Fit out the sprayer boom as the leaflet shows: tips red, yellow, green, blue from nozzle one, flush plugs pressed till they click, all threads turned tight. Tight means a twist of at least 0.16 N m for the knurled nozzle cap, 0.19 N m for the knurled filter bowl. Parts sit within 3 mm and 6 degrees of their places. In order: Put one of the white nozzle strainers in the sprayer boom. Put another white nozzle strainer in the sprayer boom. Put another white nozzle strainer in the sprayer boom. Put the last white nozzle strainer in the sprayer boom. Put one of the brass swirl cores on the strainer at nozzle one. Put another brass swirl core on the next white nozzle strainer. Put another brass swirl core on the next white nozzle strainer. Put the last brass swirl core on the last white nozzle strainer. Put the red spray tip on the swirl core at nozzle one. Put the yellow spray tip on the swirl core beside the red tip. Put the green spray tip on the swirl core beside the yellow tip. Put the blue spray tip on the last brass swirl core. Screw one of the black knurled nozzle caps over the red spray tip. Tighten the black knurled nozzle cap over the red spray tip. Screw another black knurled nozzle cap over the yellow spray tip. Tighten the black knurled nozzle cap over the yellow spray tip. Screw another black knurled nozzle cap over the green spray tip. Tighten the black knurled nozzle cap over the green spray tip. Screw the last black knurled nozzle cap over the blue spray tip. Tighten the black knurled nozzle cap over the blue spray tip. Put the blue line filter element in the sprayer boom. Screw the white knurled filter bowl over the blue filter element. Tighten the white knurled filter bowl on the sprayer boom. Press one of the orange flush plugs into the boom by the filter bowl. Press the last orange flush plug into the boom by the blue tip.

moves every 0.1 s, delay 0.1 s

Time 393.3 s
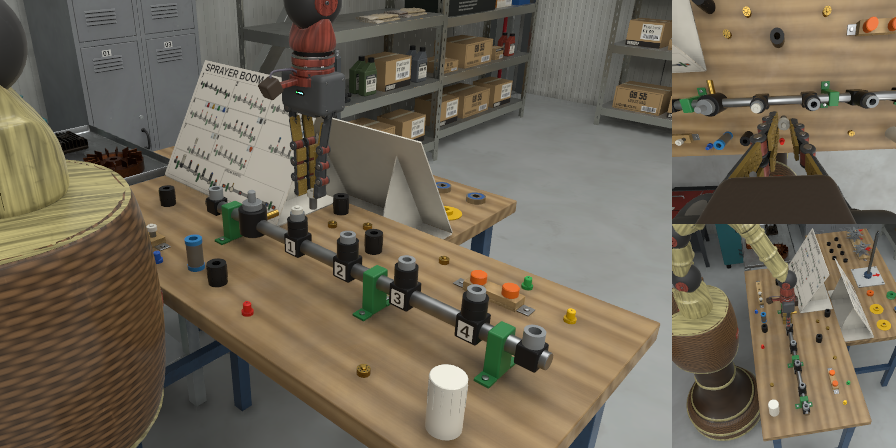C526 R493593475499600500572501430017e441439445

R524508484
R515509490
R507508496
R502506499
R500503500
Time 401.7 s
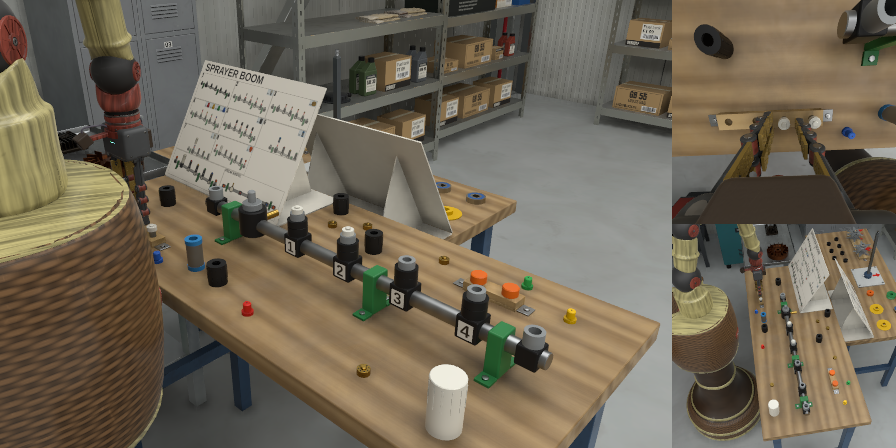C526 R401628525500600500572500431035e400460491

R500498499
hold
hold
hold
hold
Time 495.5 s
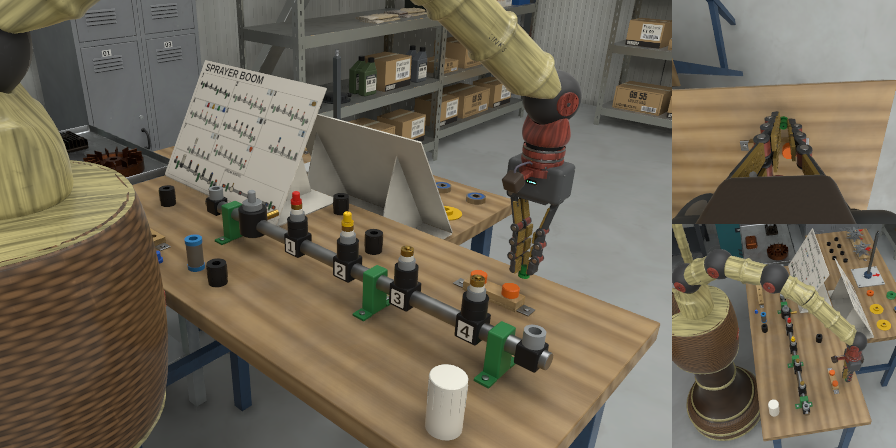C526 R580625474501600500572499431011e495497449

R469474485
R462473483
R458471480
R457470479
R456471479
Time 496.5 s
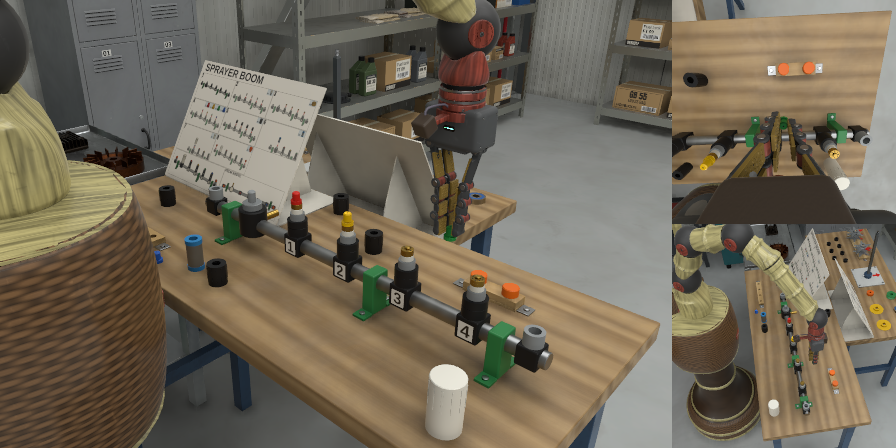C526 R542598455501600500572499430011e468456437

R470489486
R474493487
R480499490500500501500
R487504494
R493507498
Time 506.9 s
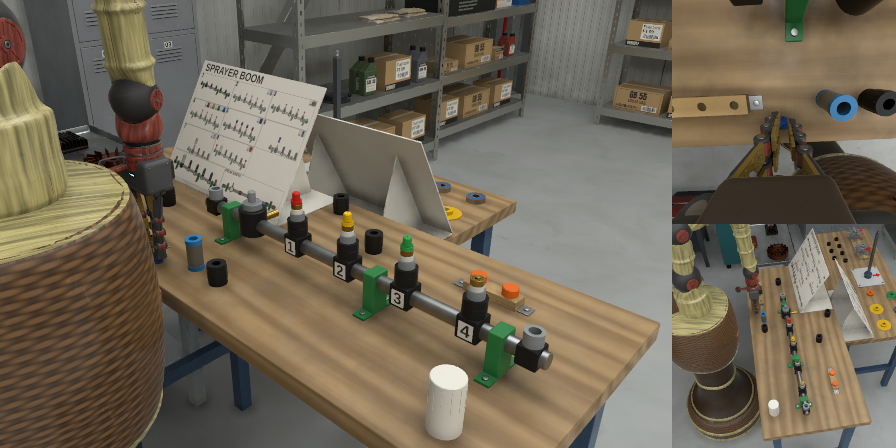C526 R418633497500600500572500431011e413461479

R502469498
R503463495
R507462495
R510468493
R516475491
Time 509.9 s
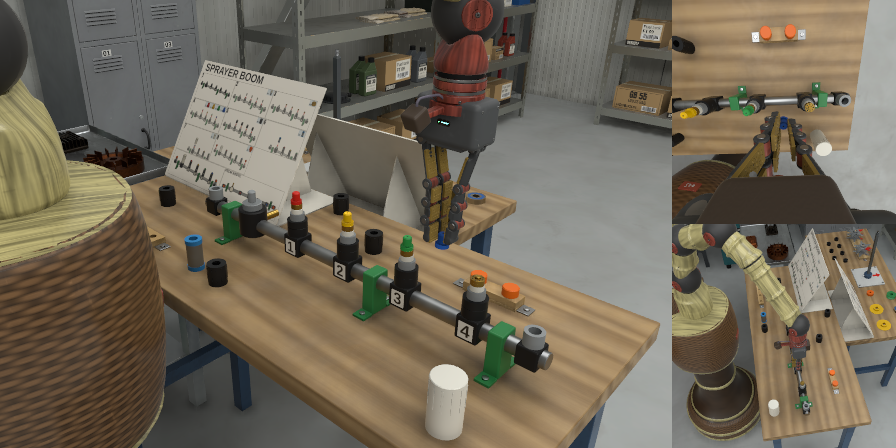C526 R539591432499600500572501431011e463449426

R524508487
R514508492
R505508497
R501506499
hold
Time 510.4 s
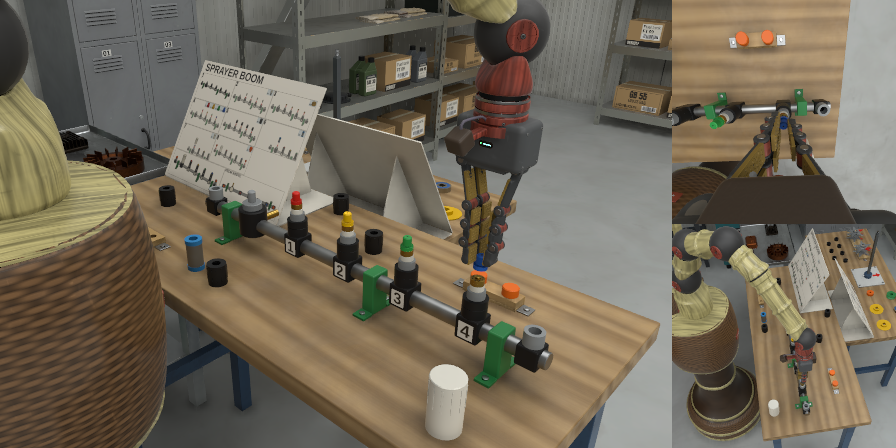C526 R549596427500600500572500431011e471456423

R499500500
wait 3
R498498501
R497498502
hold
hold
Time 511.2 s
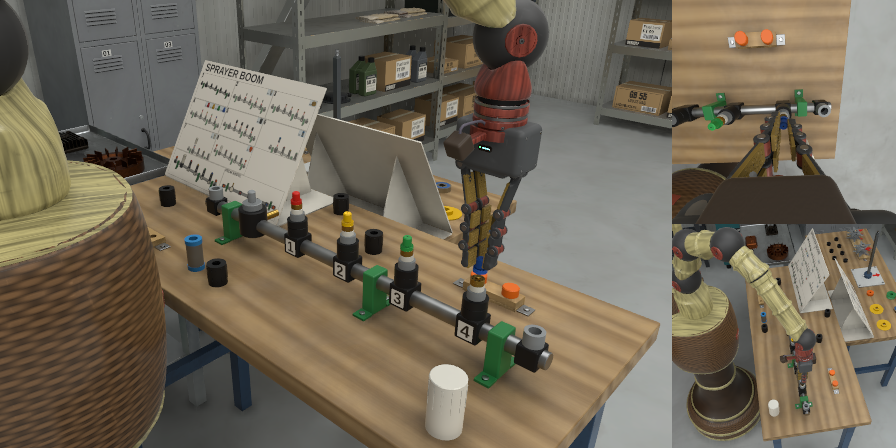C526 R549597427500600500572500430011e472457423

hold
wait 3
R498500500
R498501500
R498502500
R499502500
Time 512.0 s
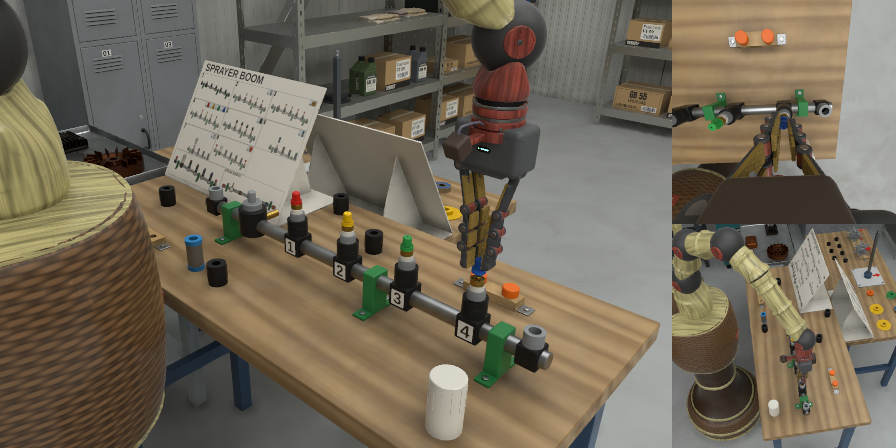C526 R549598427500600500572500431011e472457423

R498502500
R498502500
R499501500
R499501500
hold
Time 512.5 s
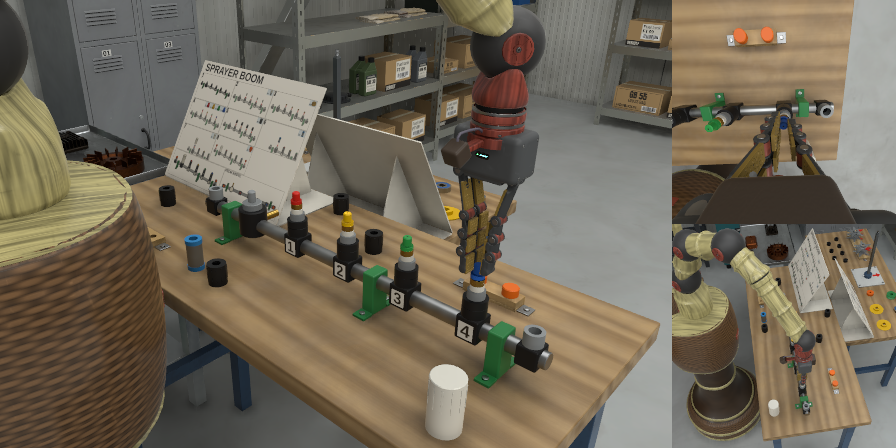C526 R548599427500600500572500431011e473458423

hold
R498499501500500500518
hold
hold
R499499500
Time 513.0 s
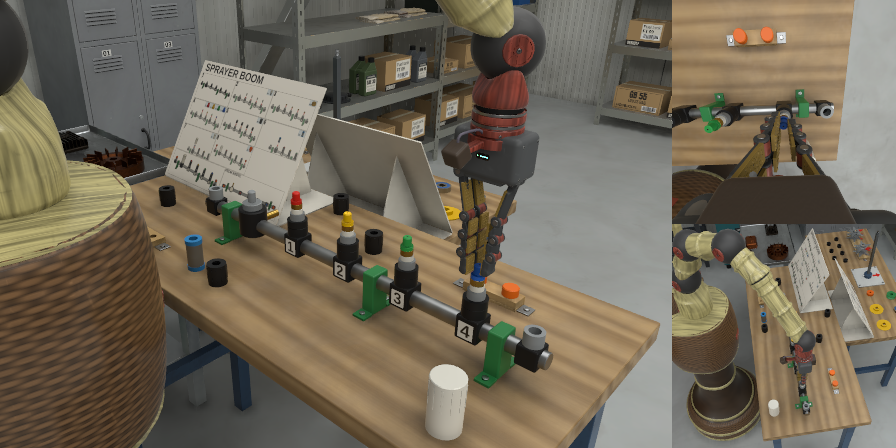C526 R549600427500600500572500430011e473458423

hold
hold
hold
hold
hold
hold
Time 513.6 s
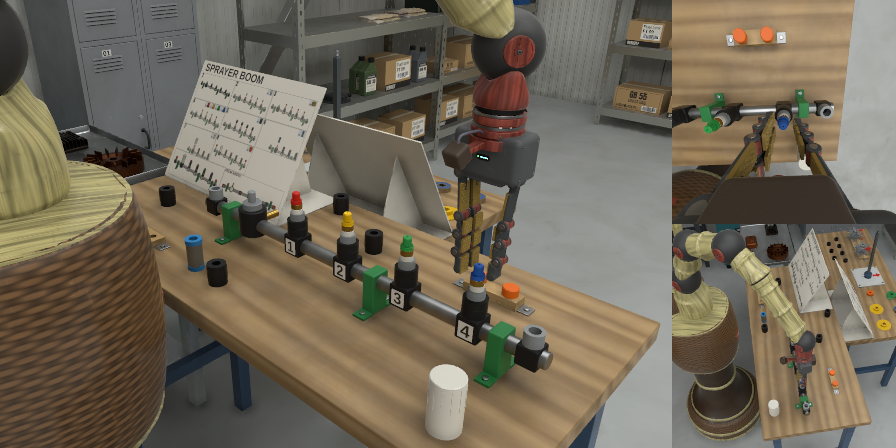C526 R549600427500600500572500431029e473458423

R498491500500499500500
R498484501500498500524
R495480502500497499500
R490482504500495500500
R484487507500493500500
R480491511500492500500
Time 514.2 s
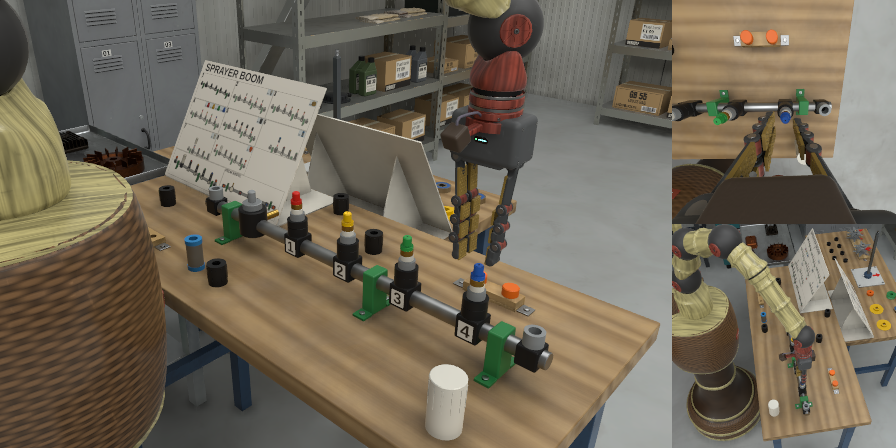C526 R547594428500600500575500434030e469454423

R471496515500492500500
R465496518500492500500
R457496521500491500500
R452497524500491501500
R449498526501490501500
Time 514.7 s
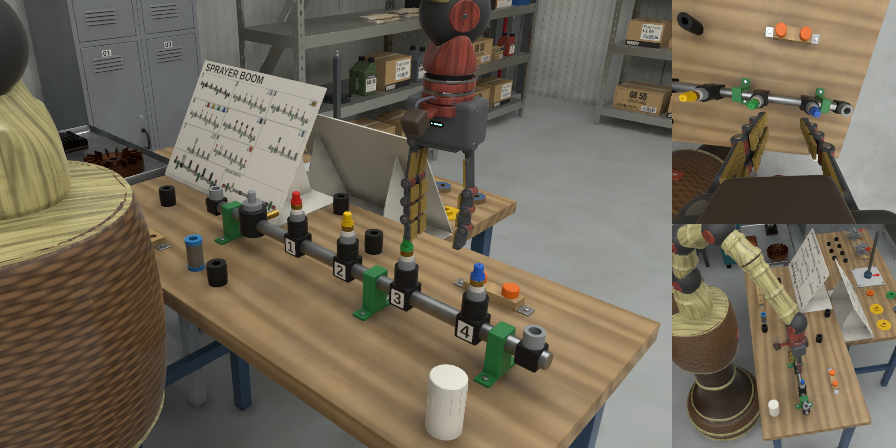C526 R532592435501600500584499445053e459447427

R449500526501490501500
R450503525500490501500
R452507524500490501500
R453513524501490501500
R453516523501490501500
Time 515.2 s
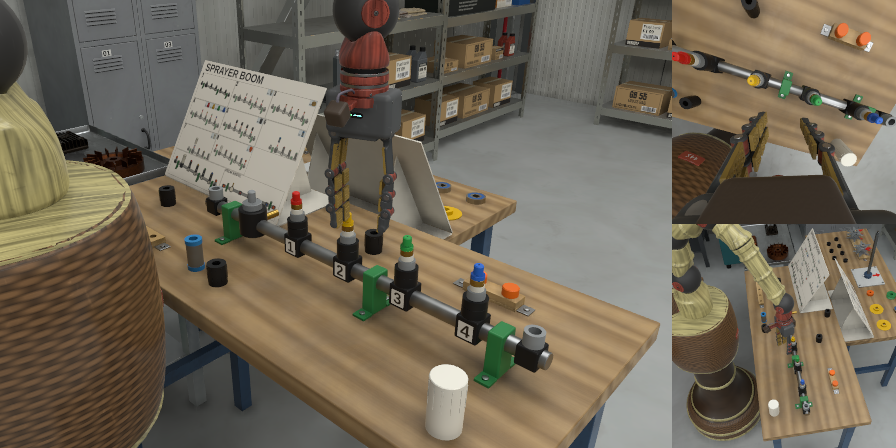C526 R507593449501600499592499461053e446441432

R452519523500490501500
R453519524500490500500
R452519524501490500500
R453518523501490501500
R453519523501491501500
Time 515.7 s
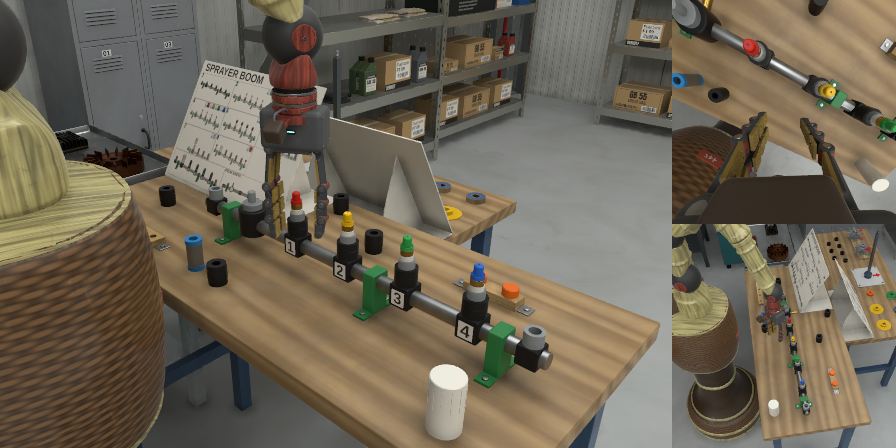C526 R483603461501600499598499478053e439442440

R453519523501491501500
R453519523501491501500
R455518522501492500500
R460517519501493501500
R466515516501493501500
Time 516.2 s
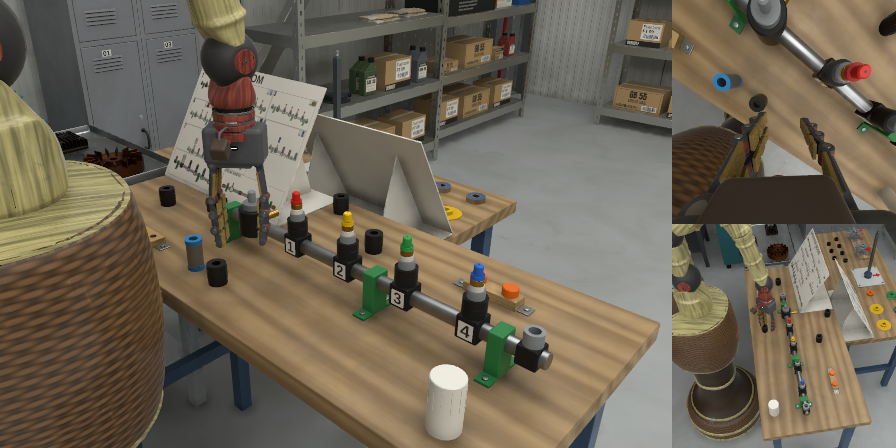C526 R460613473501600499600499494053e434446451

R476513512501495501500
R485511507502496501500
R494508503
R498506500
hold
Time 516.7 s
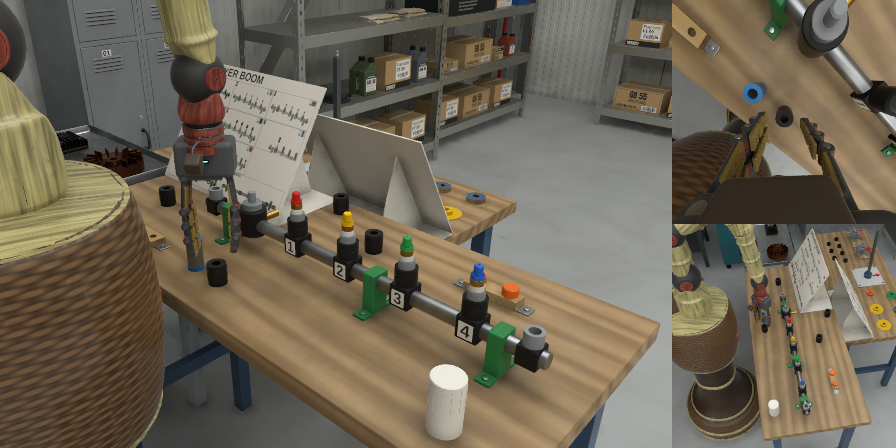C526 R448620479500600500600500502053e432450459

R499500499500500500500
hold
R500499499
hold
hold
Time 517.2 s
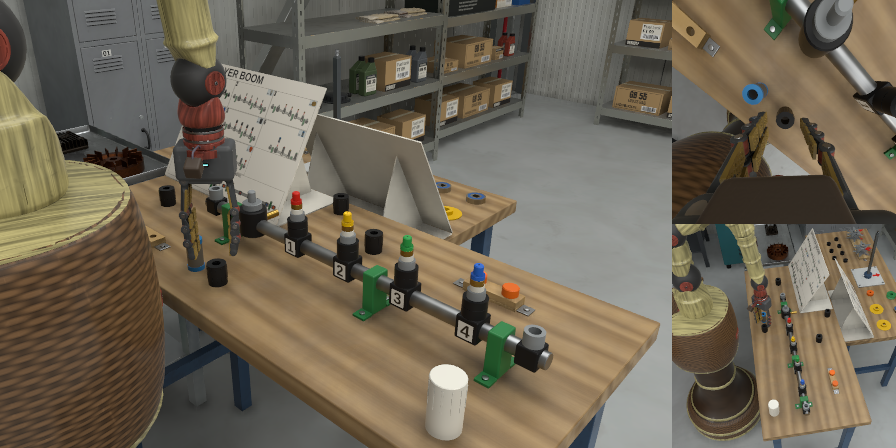C526 R448621479500600500600500502053e432451460

hold
R500498498
R501499498
R501499498
hold
hold
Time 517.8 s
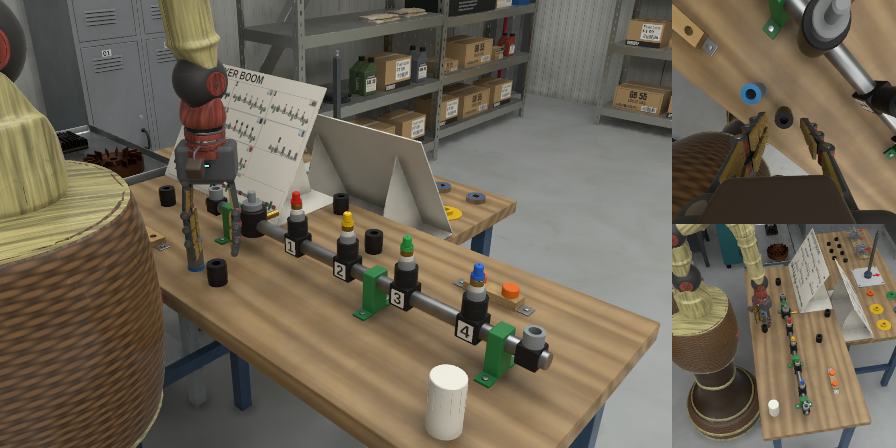C526 R449622479500600500600500502053e433451460

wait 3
R500506498
R500514498
R499519498
R499518499
R499514499
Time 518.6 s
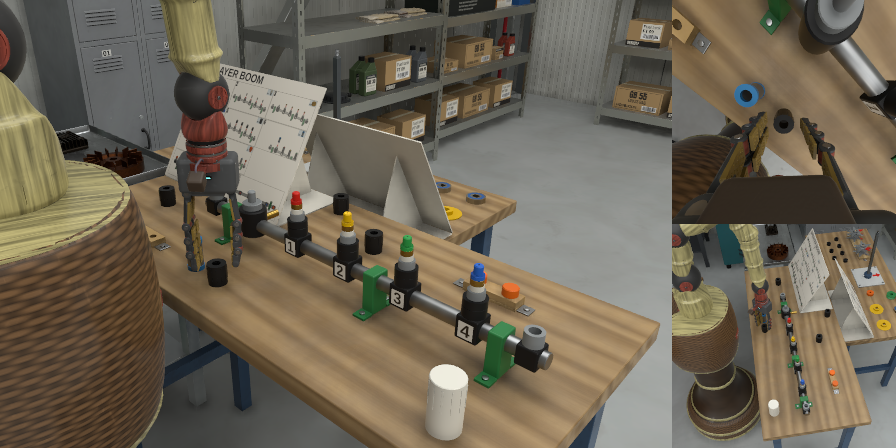C526 R449628479500600500600500502053e435456463

R500508499
R500503498
hold
hold
R500498499500500500460
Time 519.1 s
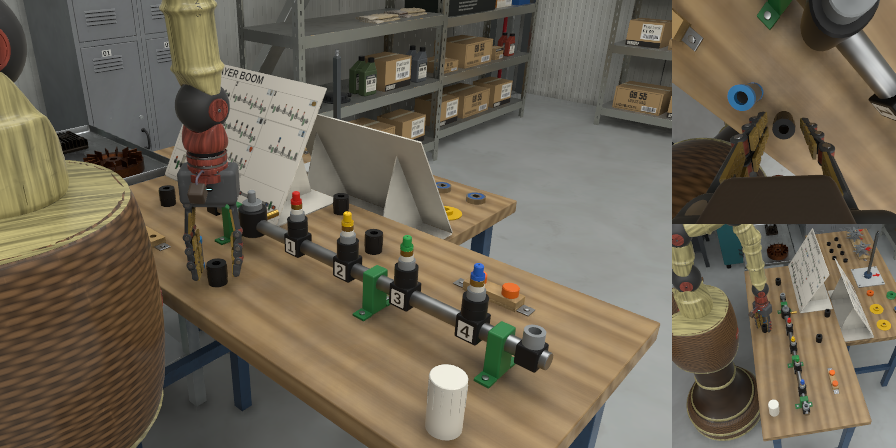C526 R449631479500600500600500502053e438460466

R500498499500500500460
R499498499500500500460
R499499499
hold
R500499499500500500460
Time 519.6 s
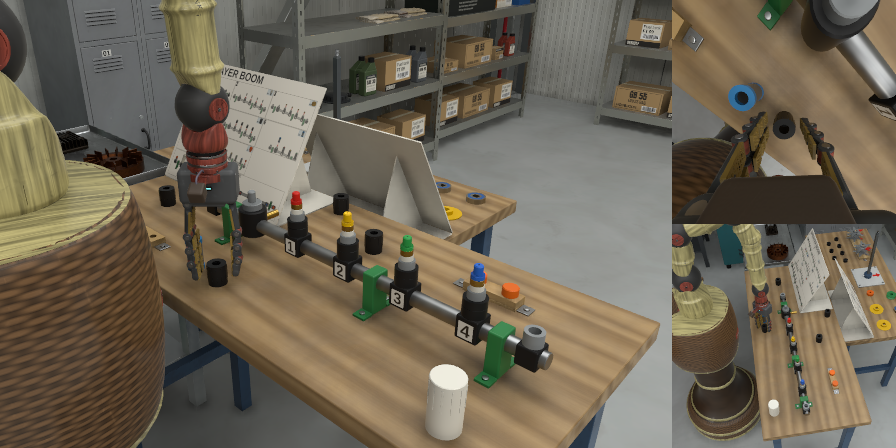C526 R449631479500600500600500502051e437459466

R500498499500500500460
R500498499501500500462
Re492504492
hold
R500498499500500500500
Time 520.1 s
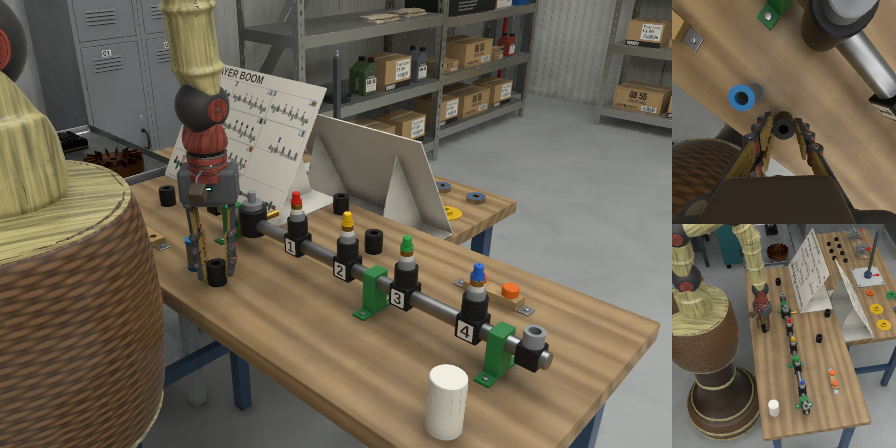C526 R449631479500600500600500502032e437460465

hold
R500499499
hold
hold
R500491498
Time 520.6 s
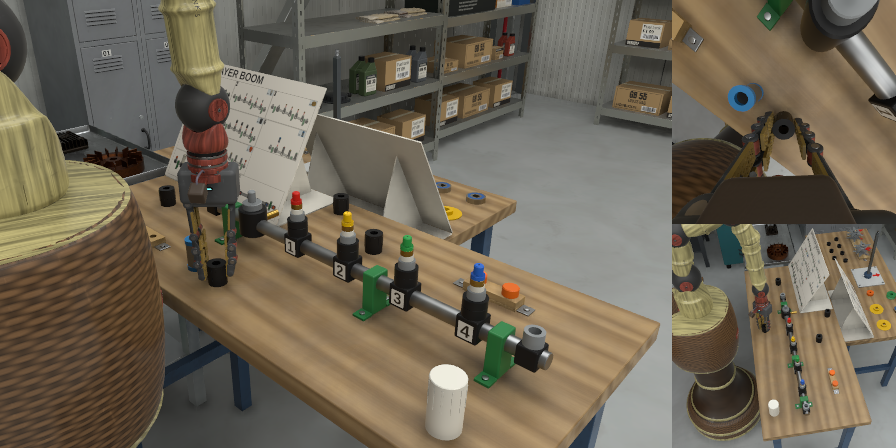C526 R449631479500600500600500502032e437460465

R502482499
R508471502500503500500e488481482
R515463504500506500500
R522456506500510500500
R527453507500513500500
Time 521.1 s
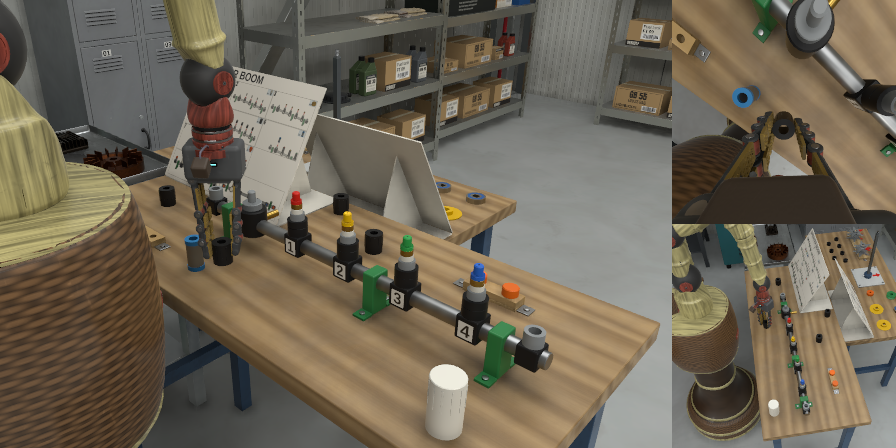C526 R453619480500600501600500497032e432452457

R529452508499516500500
R530451508499517500500
R529454508499518500500
R527460508500519500500
R525471507499519500500
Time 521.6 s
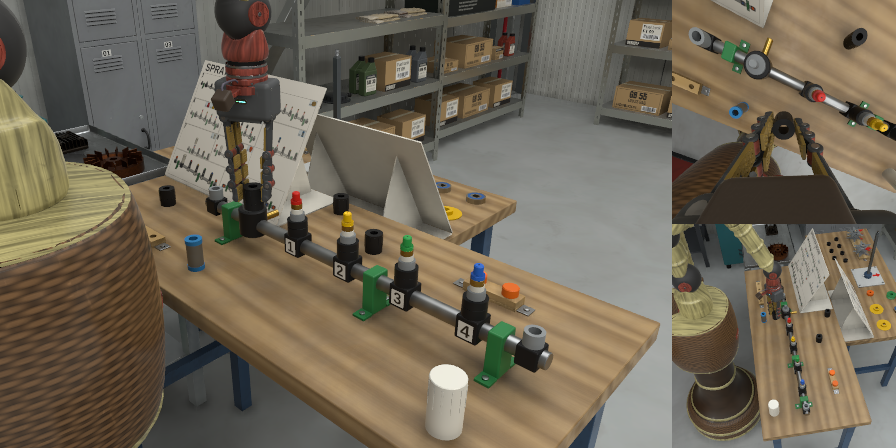C526 R467596484500600500595500468032e426440446

R525479506499519500500
R526487507500518500500
R527492508500517499500
R522500505500516500500
R516504503500514499500
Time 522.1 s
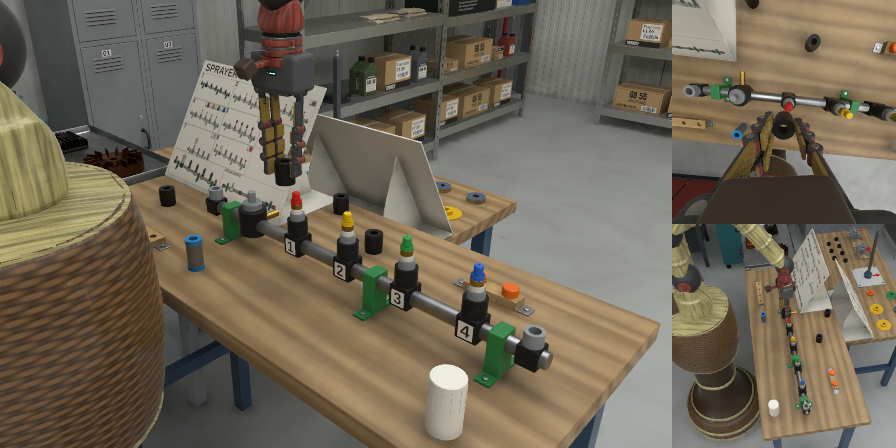C526 R479588488500600500582500442032e429438446

R508506501500510499500
R502505500500505499500
R499503499
R500500499501500500500
hold
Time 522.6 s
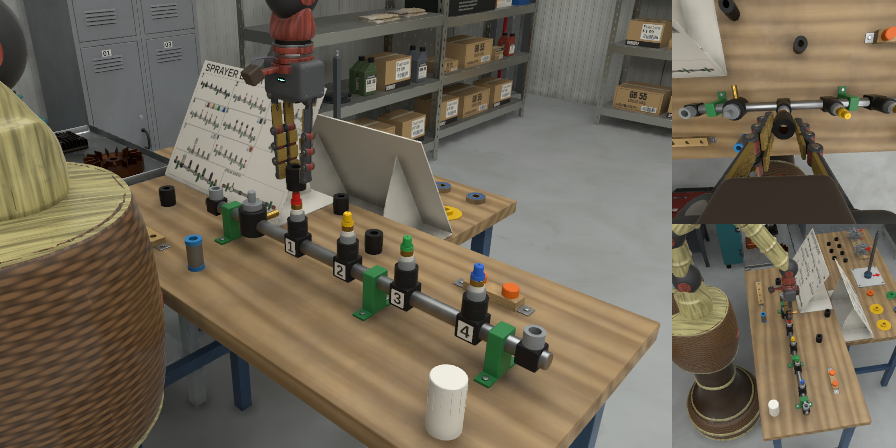C526 R483591489500600500572500431032e433440448

hold
hold
hold
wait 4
R499501498500494500500
R499503498500487500500
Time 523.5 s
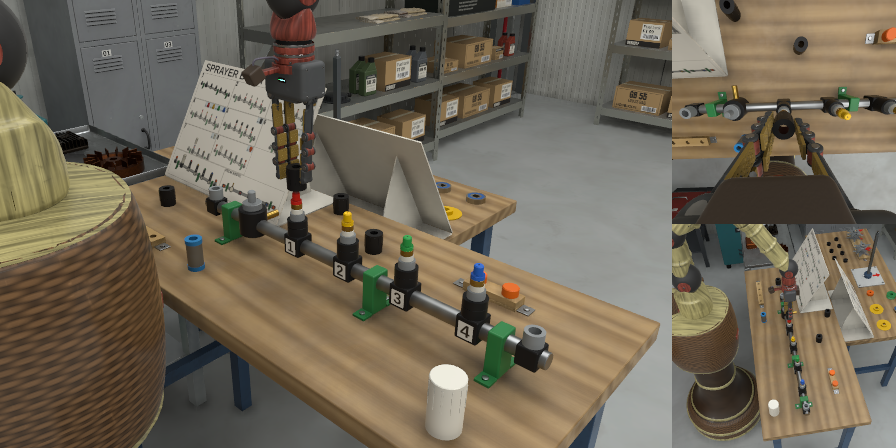C526 R484591489500600500572500431032e433441448

R499506498500476500500
R500507499500466500500
R499510498500458500500
R499511498501455500500
R499512498501457500500
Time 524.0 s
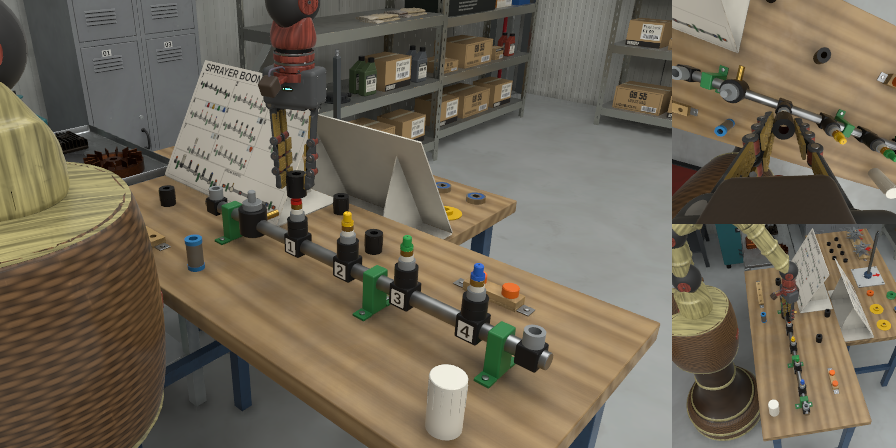C526 R484594489500600500593500464032e435442450

R500511499501462500500
R500509499500474500500
R500507499500486500500
R499504498500498500500
R499502498500508500500
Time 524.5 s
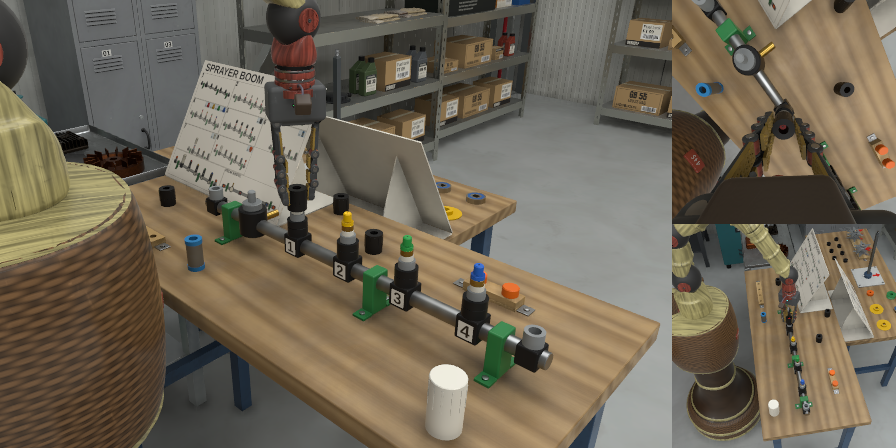C526 R484601489500600500597500526032e438445452

R499501498500521499500
R500501499500533499500
R500501499500544500500
R500500499500550500500
R500501498500551500500
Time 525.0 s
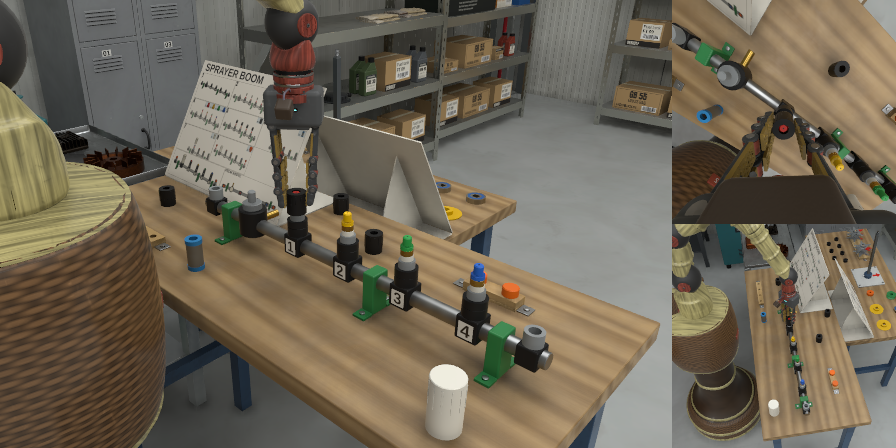C526 R483602489500600500600500492032e439446453

R500501498500549500500
R500502499500540500500
R500502499500529500500
R499501498500515500500
R499500498500506499500
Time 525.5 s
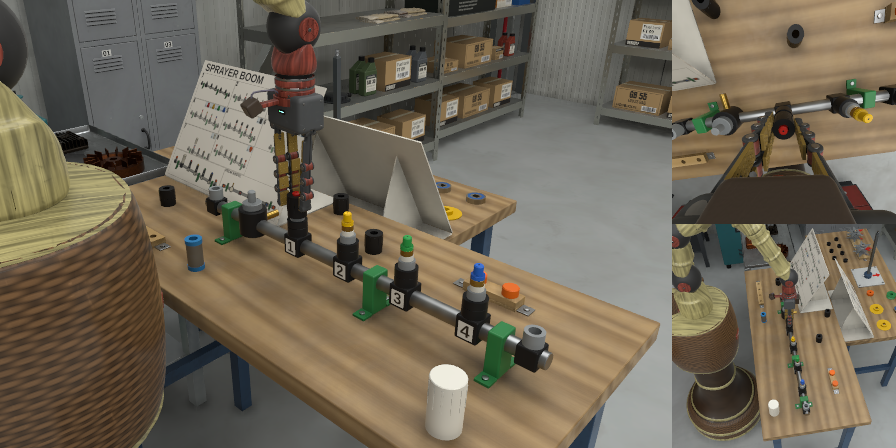C526 R484604489500600500563500423032e440447454

hold
hold
R499499498500507500500
R500499498500516500500
R500499498500528500500
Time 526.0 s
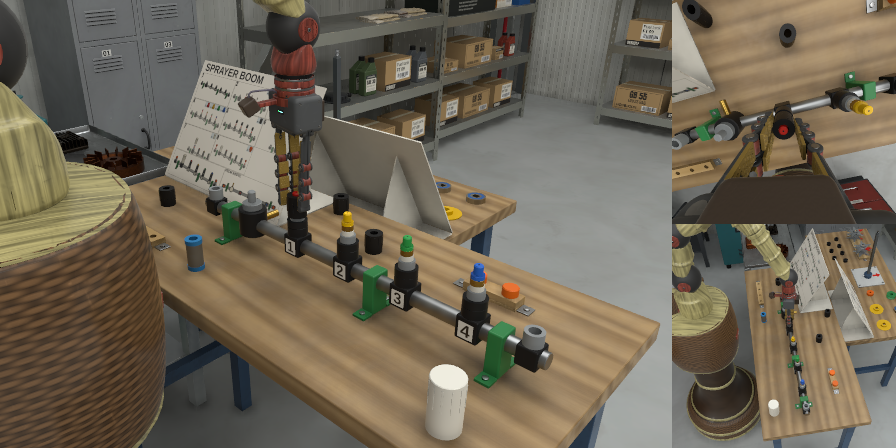C526 R484604489500600500553500415032e440447454

R500499499500537500500
R500499499500547500500
R500499499500554499500
R500499499499558499500
R500499499499559500500
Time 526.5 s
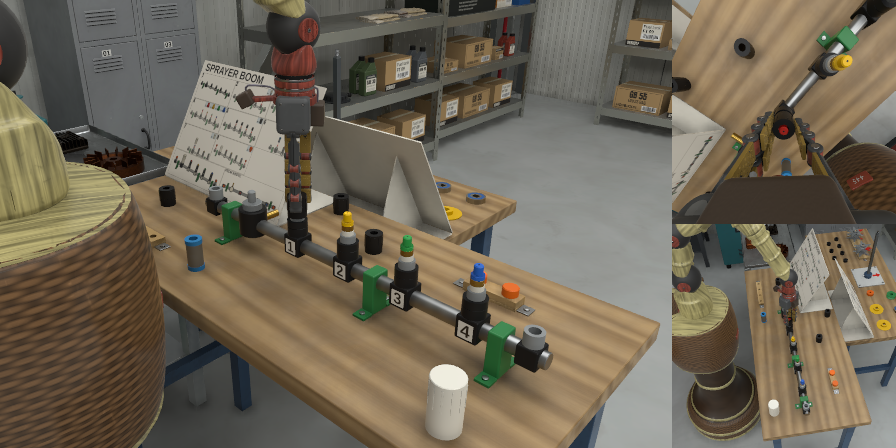C526 R484604489500600500486500401032e440447454

R500499499499559500500
R500499499499559500500
R500499499499559500500
R500499499499559500500
R500499498499559500500
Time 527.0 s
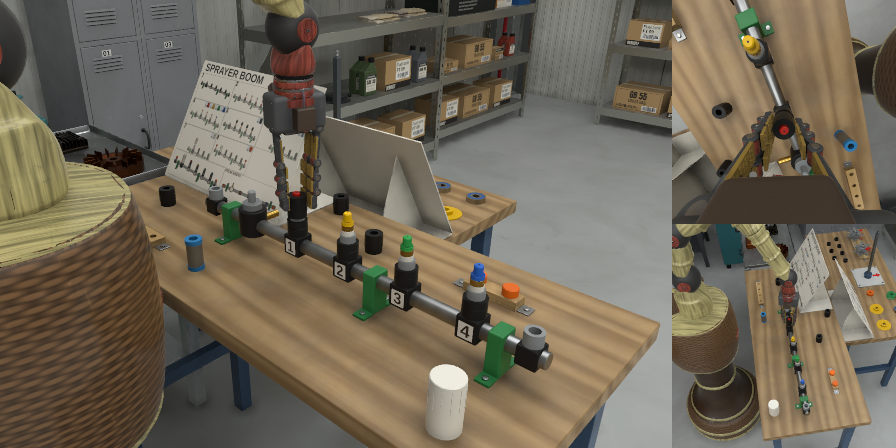C526 R483604489500600501407500462032e440447454

R500499498500558500500
R500499498500553500500
R500499498500544500510
R500499498500526500500
R500499498500510500500
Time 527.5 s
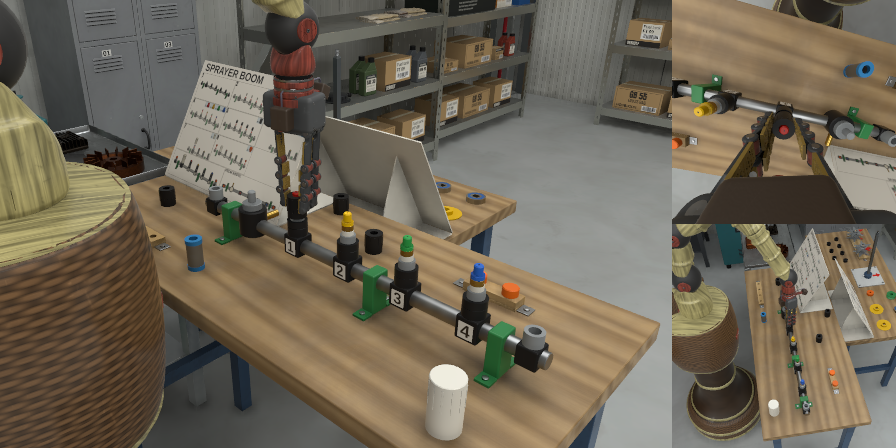C526 R483604489500600500415500553032e440447454

hold
hold
hold
R499498499500497500500
R499498499500486500500
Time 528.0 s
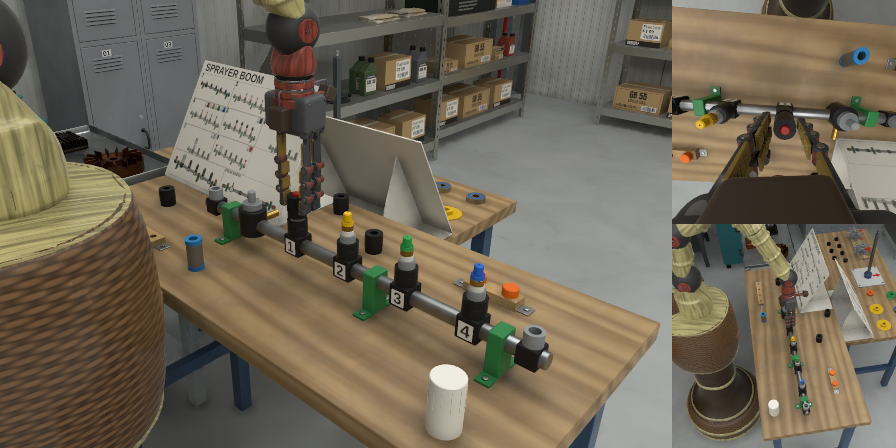C526 R484604489500600500421500561042e440447454

R500498499500473500500
R500499499500458500500
R500499499500447500500
R499499498500442500500
R499498498500441501500
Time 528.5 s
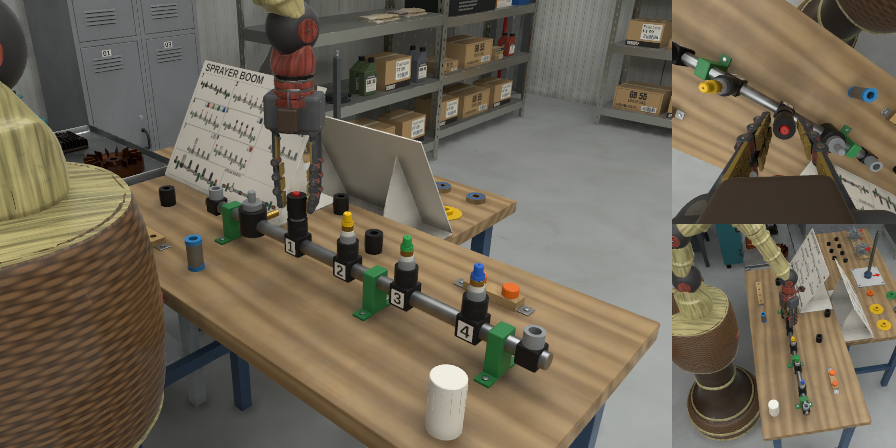C526 R484604489500600500400500510042e440447454

R500498498500441501500
R500498499501441501500
R500499499501442500500
R500499498501442500500
R499498498500441500500
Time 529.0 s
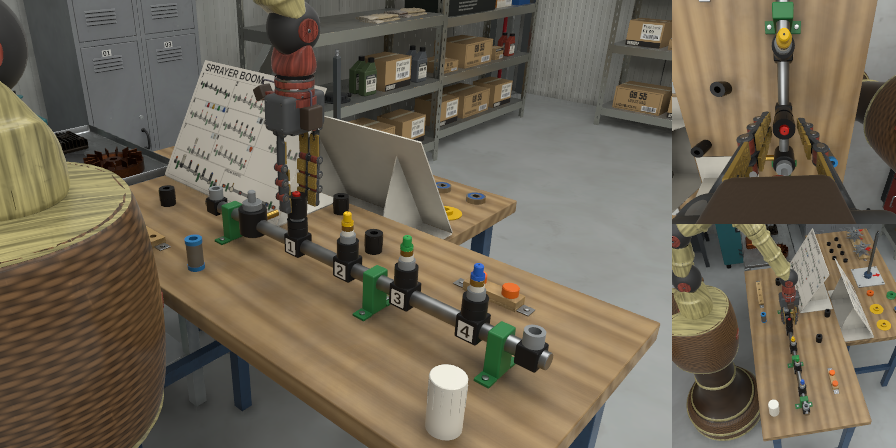C526 R484604489500600500441500419042e440447454

R499498499500441500500
R500498499500441500500
R500499499500441500500
R500499498500441500500
R500499498500441501500
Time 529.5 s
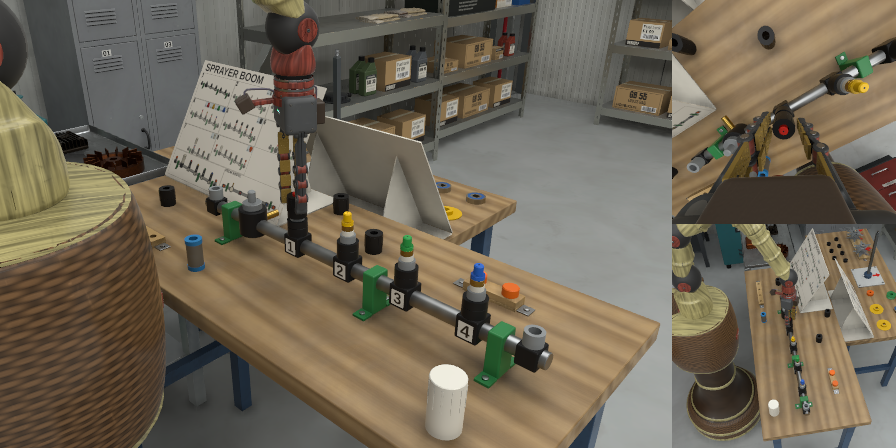C526 R484604489500600500530500405042e440447454

R500498498501441501500
R500498499501441500500
R499498499501441500500
R499499499500441500500
R500499499500442500500
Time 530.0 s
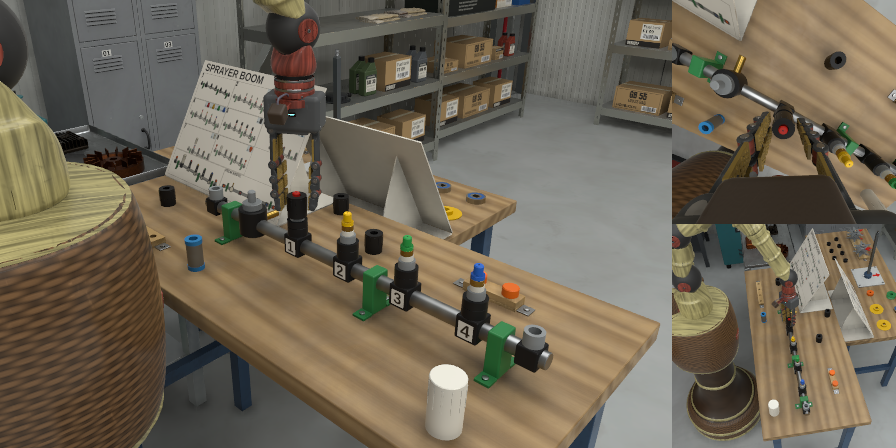C526 R483604489500600500599500489042e440447454

R500499499500442500500
R500498499501441500500
R500498499501441500500
R500498498501441500500
R499498498500443500500
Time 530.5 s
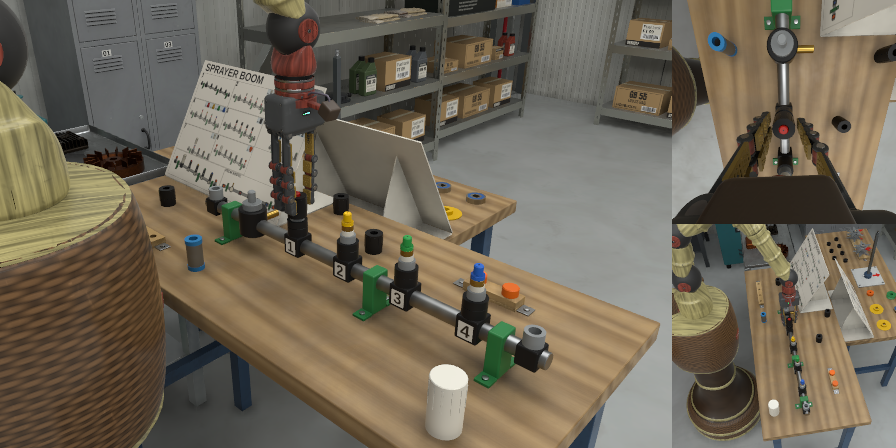C526 R484604489500600500560500580042e440447454

R499499499500451500500
R500499499500462500500
R500499499500478500500
hold
hold
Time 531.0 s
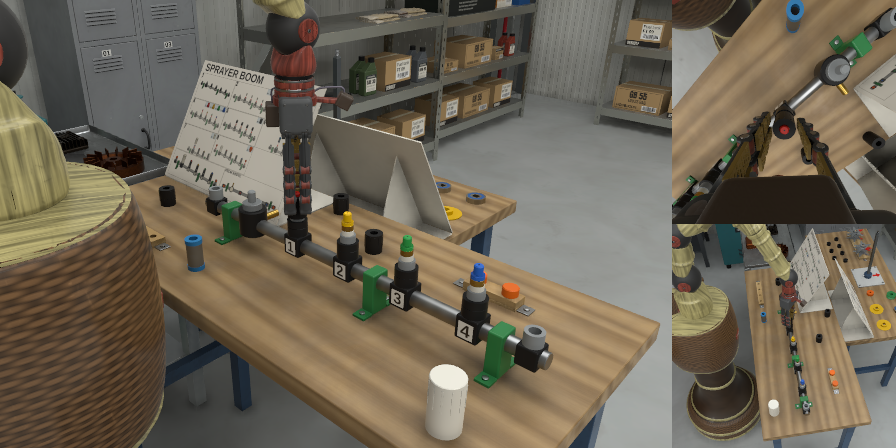C526 R484604489500600500490500600042e440447454

hold
R500498498501500500460
R500498498501500500460
R500498499500500500460
hold
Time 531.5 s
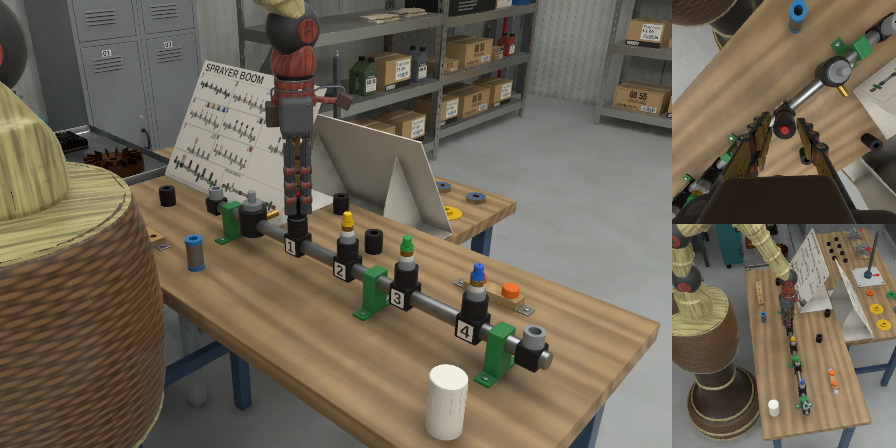C526 R484604489500600500487500599041e440447454

R499499499500500500461
R499499498
hold
hold
R499499498500507500500
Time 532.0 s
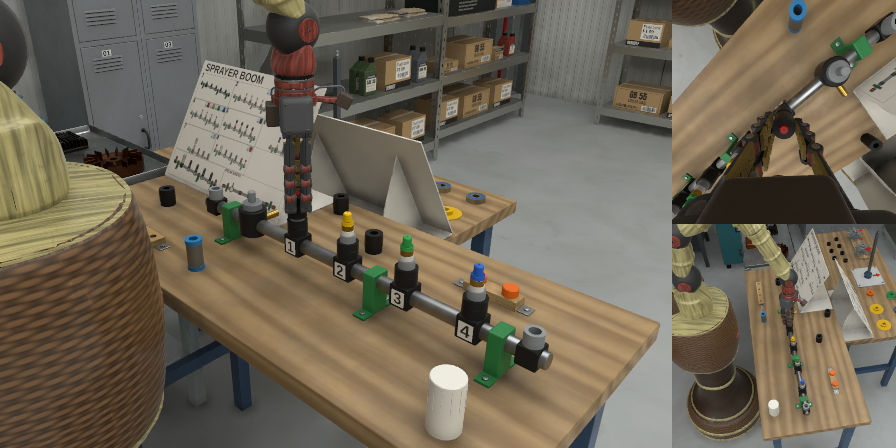C526 R484604489500600500487500599032e440447454

R499499498500520500500
R499499498500536500500
R499499498500549500500
R499499498500556500500
R499499498500559500500
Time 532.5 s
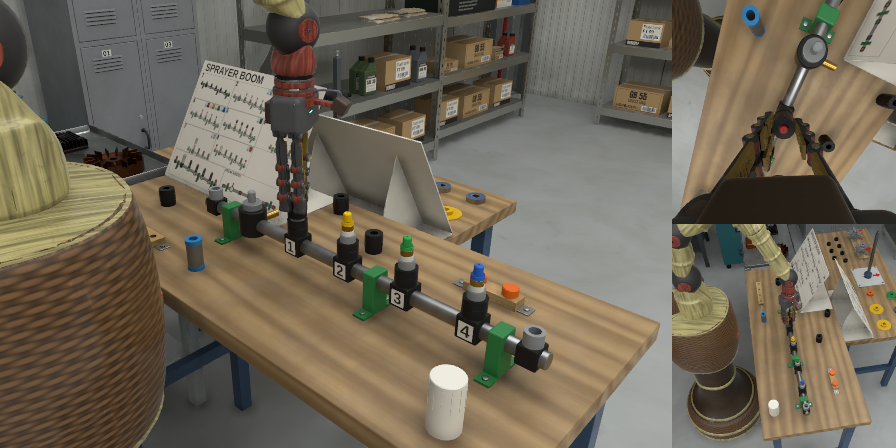C526 R484604489500600500541500591032e440447454

R499499498500559500500
R499499499499559500500
R499499499499559500500
R499499499500559500500
R500499499500560500500
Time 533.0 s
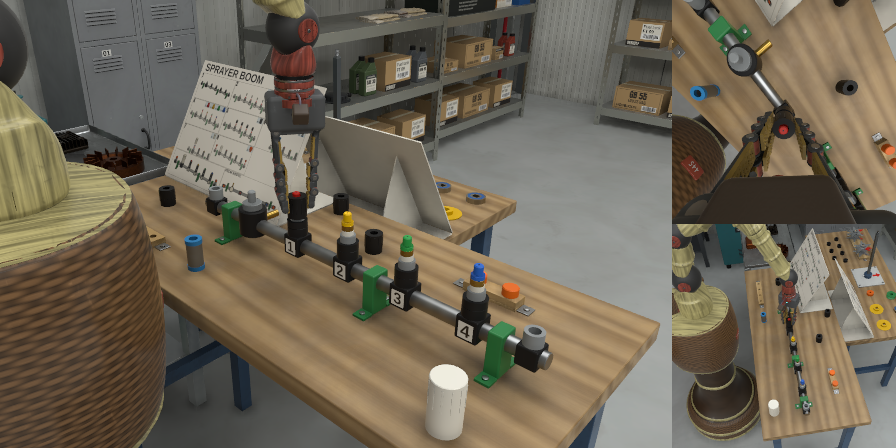C526 R484604489500600500599500511032e440447454

R500499499500560500500
R500499499500559500500
R500499499500558499500
R500499499500559499500
R500499499499559500500
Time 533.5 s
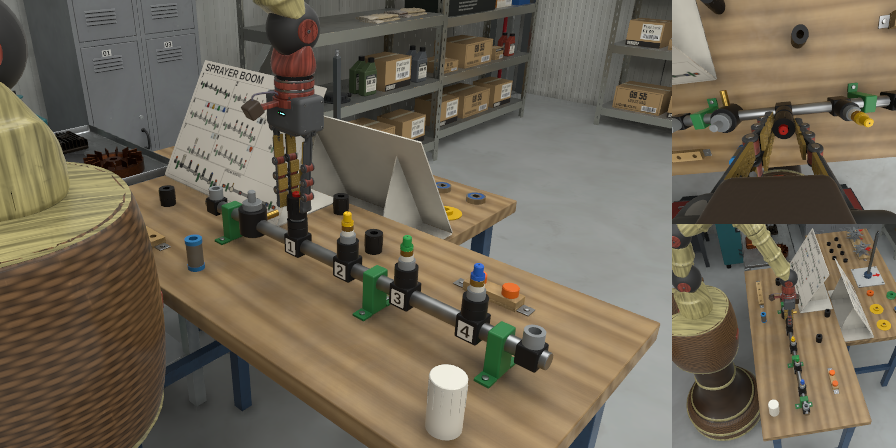C526 R483604489500600500560500420032e440447454

R500499499499559500500
R500499499499559499500
R500499498499559499500
R500499498499559500500
R500499498499559500500
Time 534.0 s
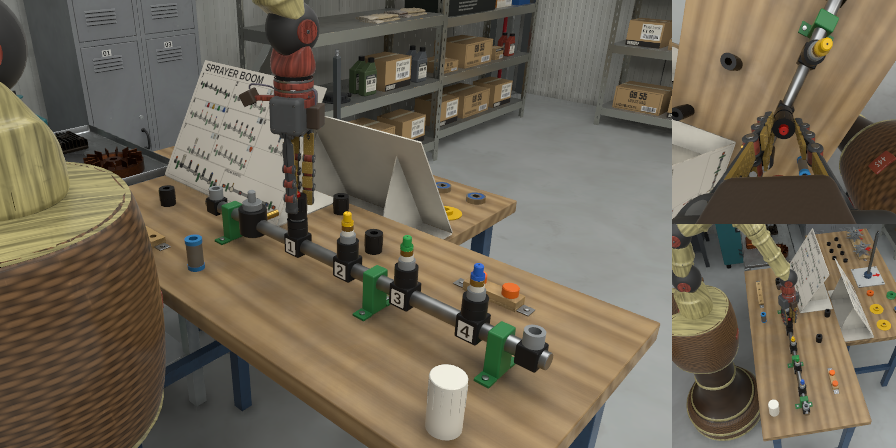C526 R483604489500600501460501408032e440447454

R500499498499559500500
R500499498499559500500
R500499498499559500500
R500499498499558500500
R500499498499558500500
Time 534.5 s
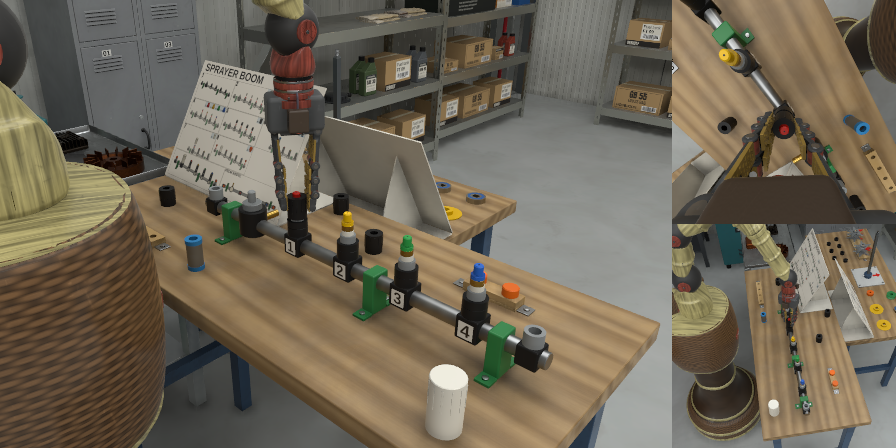C526 R483604490500600501402501478032e440447454

R500498498499554500500
R500498498499545500500
R500498498499530500510
R500498498500514501500
hold
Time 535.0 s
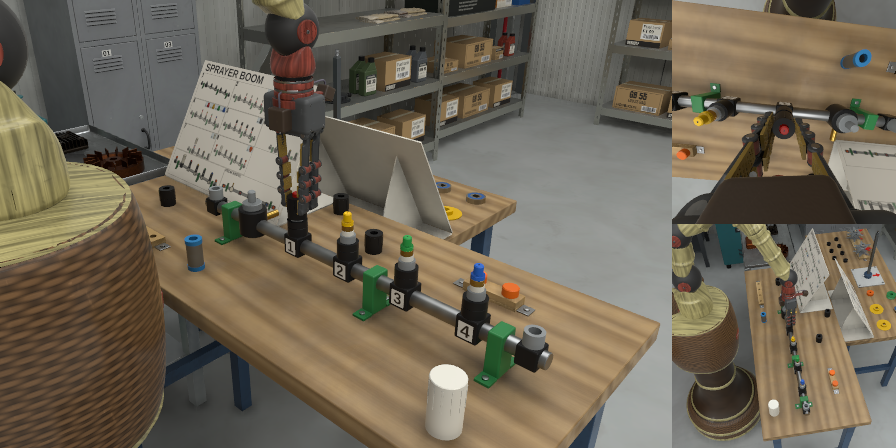C526 R484604490500600500420500560032e440447454

R500498498499500500500
hold
R499499499
R499499499500493500500
R499499498500480500500
